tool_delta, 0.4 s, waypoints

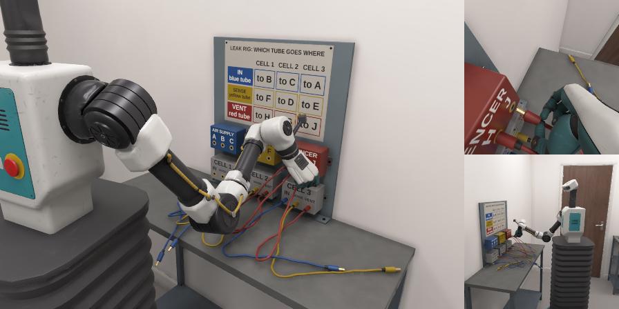R 231 469 992, 6 82 57, 75 34 -57, 2, tips 18 34 107, 18 57 108, 6 45 63, -10 43 56, -22 42 51. Base. Camera 636, 0 36 93, 100 -1 0

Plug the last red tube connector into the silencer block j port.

R510501503500498500498t501504498i501496498m500500500r500500500l501499501
